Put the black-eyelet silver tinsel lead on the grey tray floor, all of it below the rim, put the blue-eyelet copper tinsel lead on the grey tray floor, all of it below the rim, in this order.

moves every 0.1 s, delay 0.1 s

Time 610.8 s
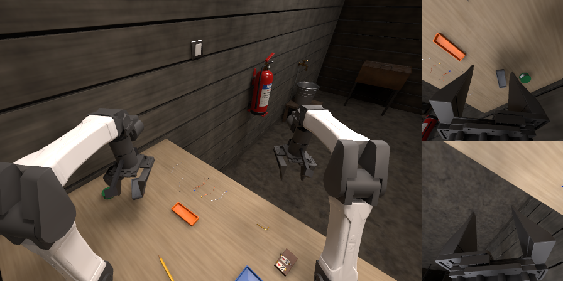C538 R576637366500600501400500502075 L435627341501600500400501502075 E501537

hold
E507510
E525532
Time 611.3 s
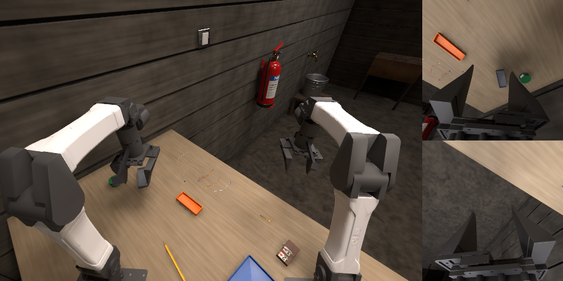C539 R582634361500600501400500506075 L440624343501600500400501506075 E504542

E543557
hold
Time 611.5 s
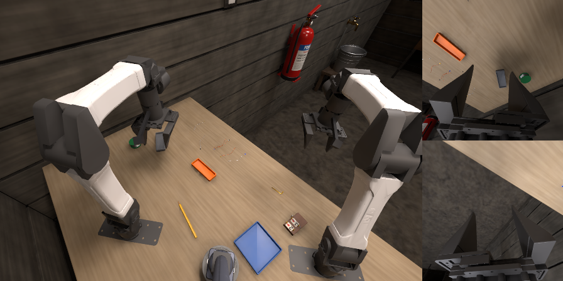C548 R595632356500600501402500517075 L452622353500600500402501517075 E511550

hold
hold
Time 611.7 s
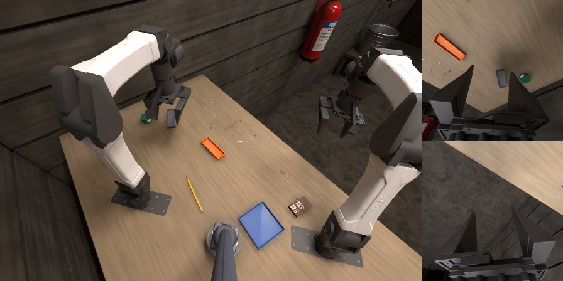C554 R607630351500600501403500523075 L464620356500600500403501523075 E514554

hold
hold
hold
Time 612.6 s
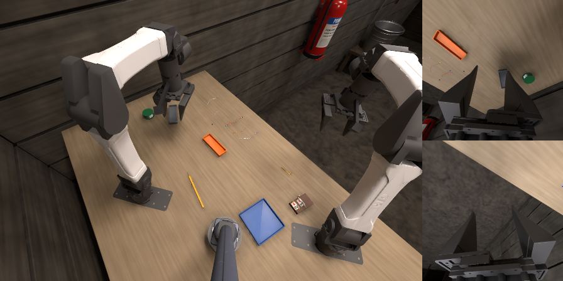C555 R605629354500600501403500523075 L466622364500600499403501523059 E514555

L538530525501497501487
L539532526500497501500
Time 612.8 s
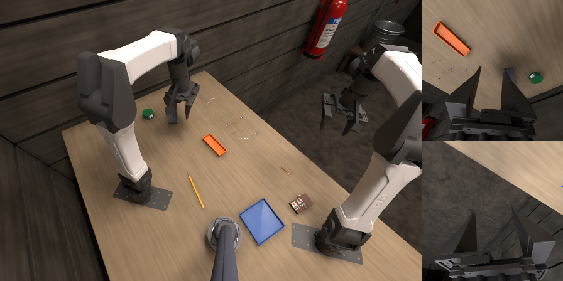C555 R605629354500600501403500523075 L473627368500600500402500521046 E514555

L539531525500497500487
L538533526500497501500
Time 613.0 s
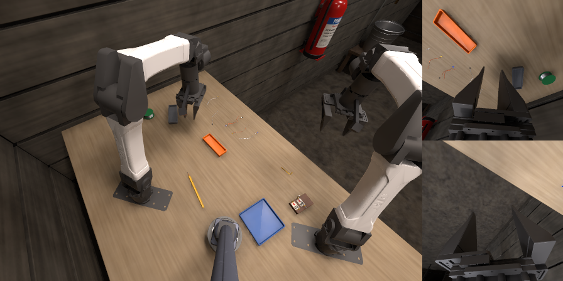C555 R605629354500600501403500523075 L480632373500600500402500519033 E514555

L536533526501497501497
L531532523
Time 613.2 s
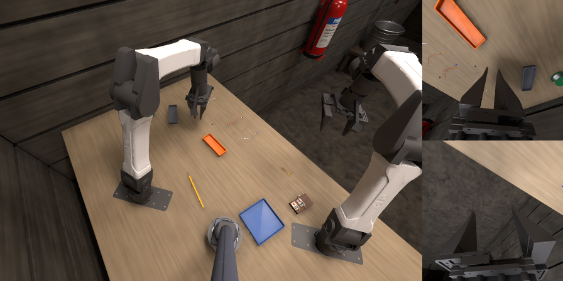C555 R605629354500600501403500523075 L487639378499600500402499518020 E514555

L526529518500498500500
L520524513
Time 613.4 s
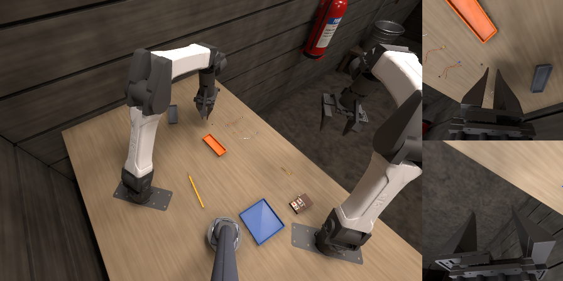C555 R605629354500600501403500523075 L493644383499600501401499516017 E514555

L513518509
L507511505
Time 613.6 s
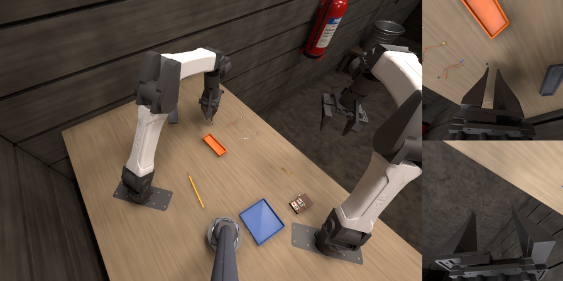C555 R605629354500600501403500523075 L497649385499600500401499515017 E514555

hold
hold
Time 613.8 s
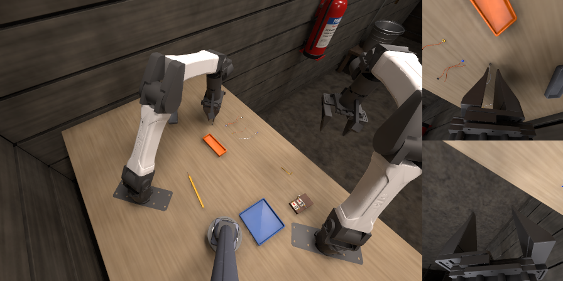C555 R605629354500600501403500523075 L499652386499600500401499515017 E514555

hold
L502507500501501500500
L503512499501503500500
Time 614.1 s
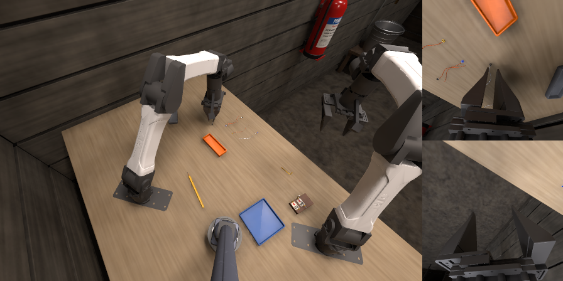C555 R605629354500600501403500523075 L499652386500600500401500514017 E514555

L502515499
L500514500500502501500
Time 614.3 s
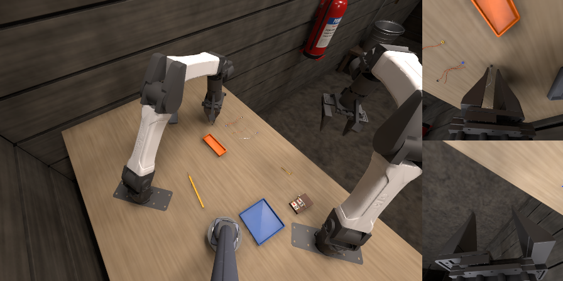C555 R605629354500600501403500523075 L499654386499600501401499517017 E514555

L500512500
L500510501
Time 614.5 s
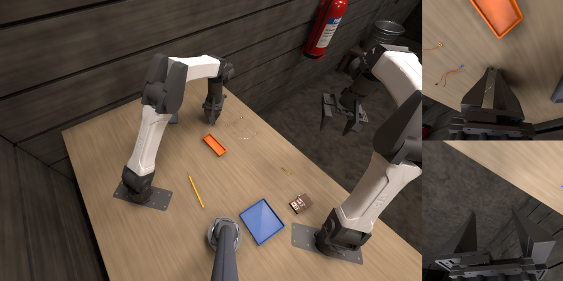C555 R605629354500600501403500523075 L500656386499600501402499518017 E514555

L500507501
L500506501500501500489
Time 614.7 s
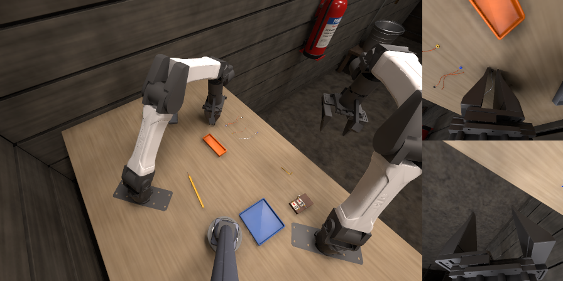C555 R605629354500600501403500523075 L500657386499600501402499518017 E514555

hold
hold
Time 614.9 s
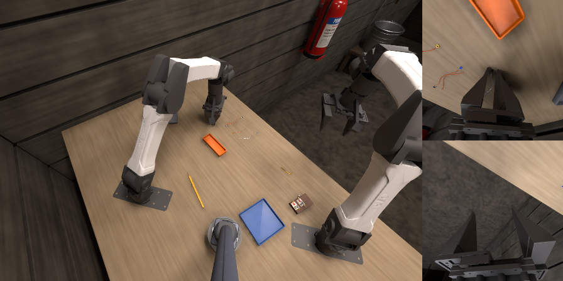C555 R605629355500600501403500523075 L500658386499600501402499518017 E514555

hold
hold
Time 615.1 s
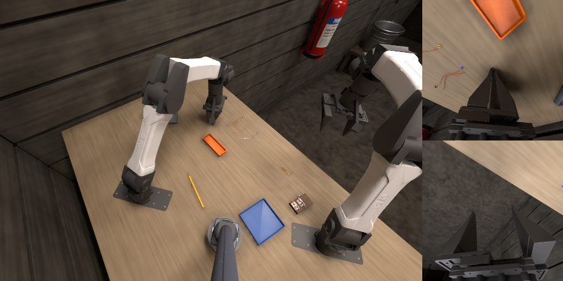C555 R605629355500600501403500523075 L500658386500600500402500518004 E514555

L498506501501500501497
hold
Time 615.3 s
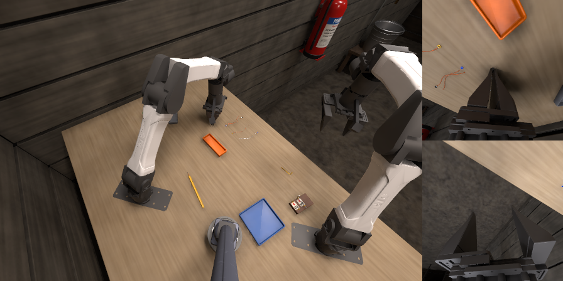C555 R605629355500600501403500523075 L500658386500600501402500518004 E514555

hold
L499498501500501502508
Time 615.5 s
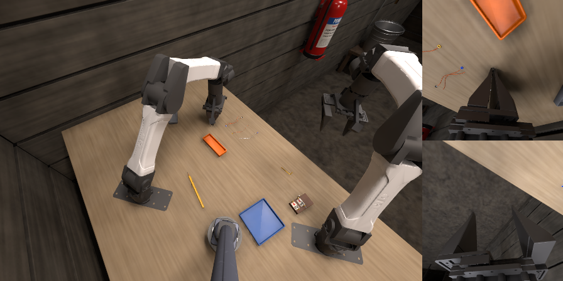C555 R605629355500600501403500523075 L500658386500600501402500518003 E514555

L498489501500500502500
L495475503501498501500
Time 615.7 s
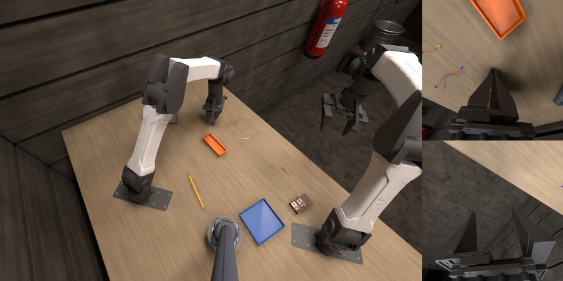C555 R605629354500600501403500523075 L500657386499600501402499518004 E514555

L493463503502495500500
L490450504502492500500
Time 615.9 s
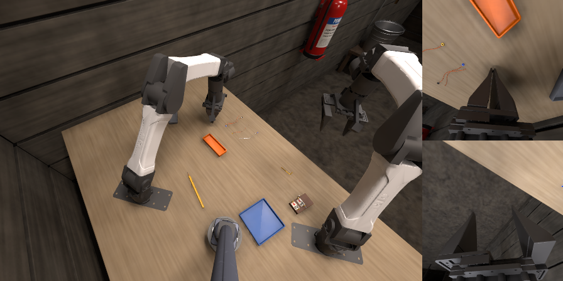C555 R605629354500600501403500523075 L499652386499600501401499517004 E514555

L486445506502491500500
L475452511502490500500
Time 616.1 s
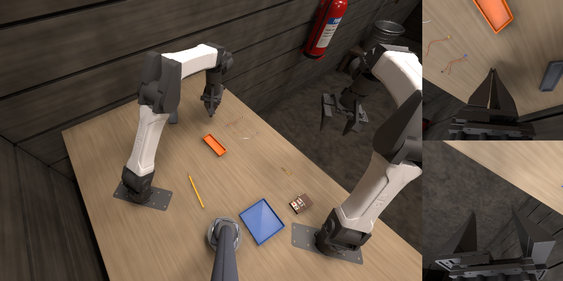C555 R605629354500600501403500523075 L497643387499600502401499512004 E514555

L463463516502490500500
L453478518502489500500
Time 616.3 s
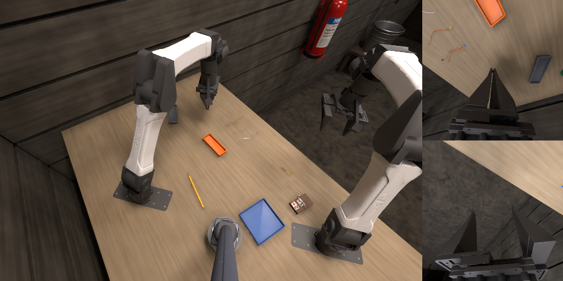C555 R605629354500600501403500523075 L492634389499600503400499505004 E514555

L447490519502490500500
L443497521502491500500
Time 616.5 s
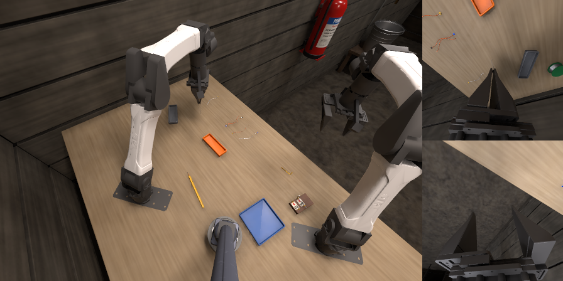C555 R605629354500600501403500523075 L483631393499600504400499498004 E514555

L443500523502492499500
L446500523502492499500
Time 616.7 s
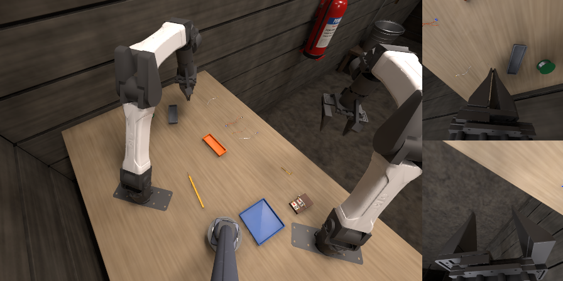C555 R605629354500600501403500523075 L472630397499600505400500492004 E514555

L450499520502493500500
L462500515501495500500
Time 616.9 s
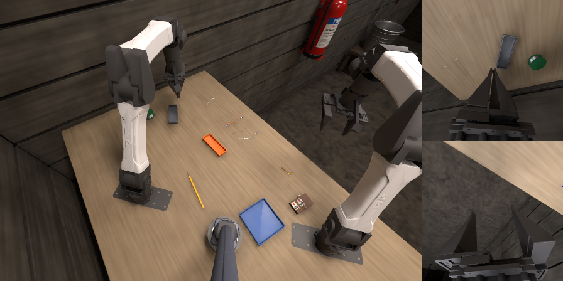C555 R605629354500600501403500523075 L462630401499600507401500487004 E514555

L473502510500496500500
L486502504
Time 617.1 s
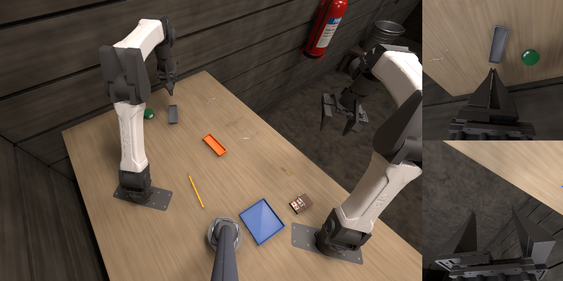C555 R605629354500600501403500523075 L455630404499600508401500483004 E514555

L494501501
hold
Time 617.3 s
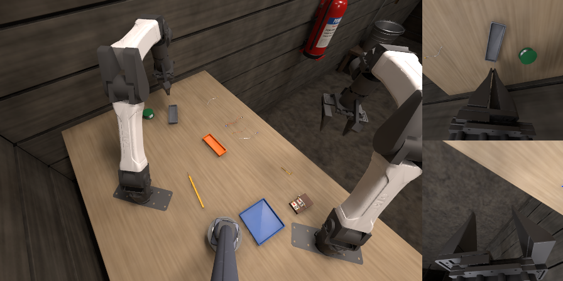C555 R605629354500600501403500523075 L453631404499600507402500482004 E514555

hold
hold
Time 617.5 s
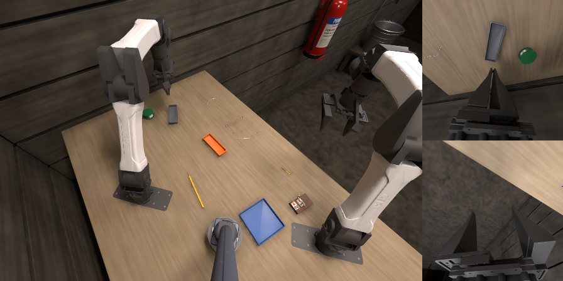C555 R605629354500600501403500523075 L453631404499600507402500482004 E514555

hold
hold
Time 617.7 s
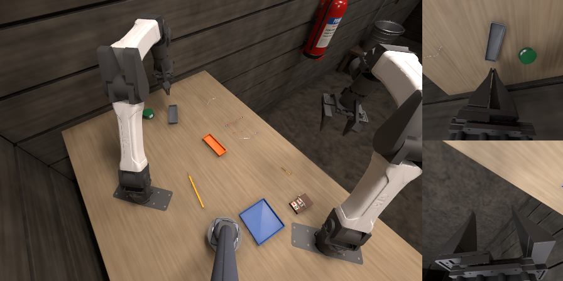C555 R605629354500600501403500523075 L453631404499600507402500482004 E514555

hold
hold
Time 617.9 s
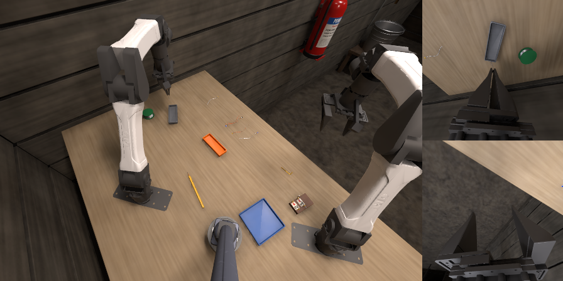C555 R605629354500600501403500523075 L453631404499600507402500482004 E514555

hold
hold
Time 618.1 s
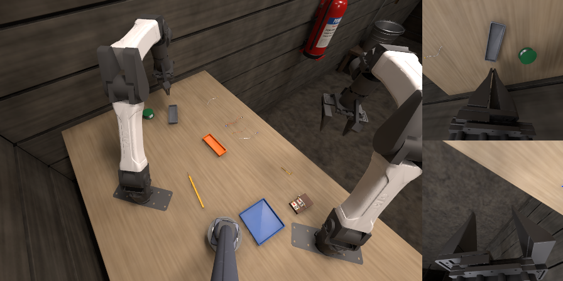C555 R605629354500600501403500523075 L453631404499600507402500482004 E514555

hold
hold
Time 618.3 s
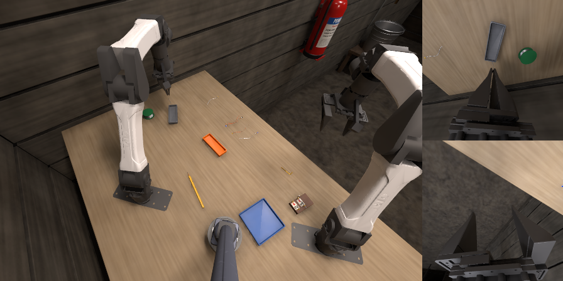C555 R605629354500600501403500523075 L453631404499600507402500482004 E514555

hold
L500508500498501500500
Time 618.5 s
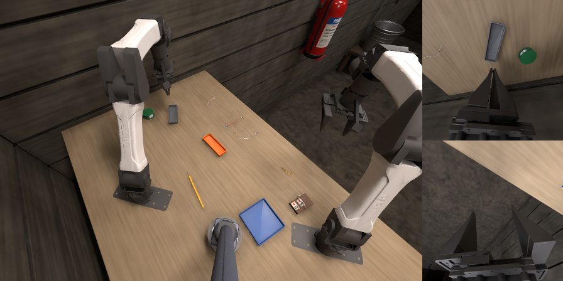C555 R605629354500600501403500523075 L453631404499600507402500482004 E514555

L501516499496501500500
L502522495495501500500
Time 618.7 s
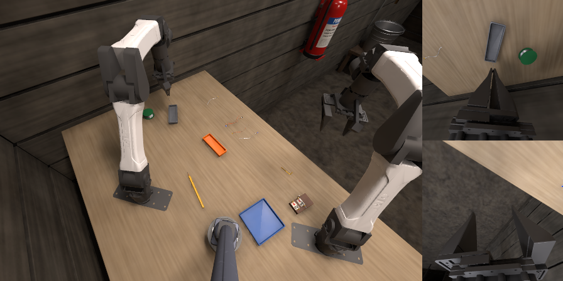C555 R605629354500600501403500523075 L453632404499600506402500482004 E514555

L502524491495501500500
L503523484
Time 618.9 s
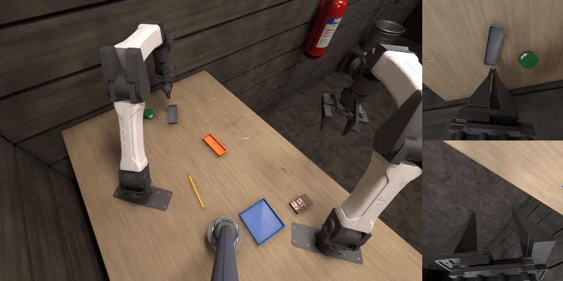C555 R605629354500600501403500523075 L453636403498600503402499482004 E514555

L504519479499500500500
L505516477
